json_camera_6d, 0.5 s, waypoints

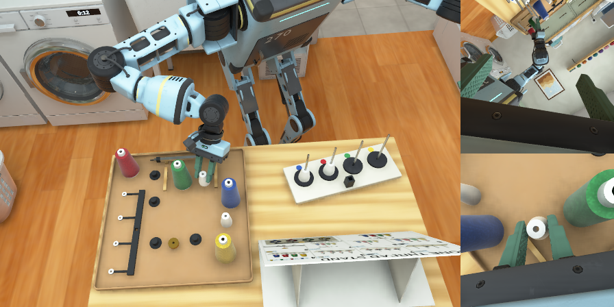R -78 64 1096, -17 86 48, -90 -34 28, 27. L 581 -169 905, -89 36 27, -24 14 -96, 110. Base. Camera 1008, -6 -56 -83
{"right": {"position": [-0.078, 0.064, 1.096], "rotation": [-0.400, 0.384, -0.832, -0.900, -0.336, 0.278], "gripper": 0.027}, "left": {"position": [0.581, -0.169, 0.905], "rotation": [0.388, 0.921, 0.038, -0.237, 0.140, -0.961], "gripper": 0.110}, "base": [0.000, 0.000, 0.000]}

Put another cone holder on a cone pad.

{"right": {"position": [0.106, 0.001, 1.058], "rotation": [-0.155, 0.436, -0.887, -0.987, -0.099, 0.124], "gripper": 0.000}, "left": {"position": [0.581, -0.169, 0.905], "rotation": [0.388, 0.921, 0.038, -0.237, 0.140, -0.961], "gripper": 0.110}, "base": [0.000, 0.000, 0.000]}
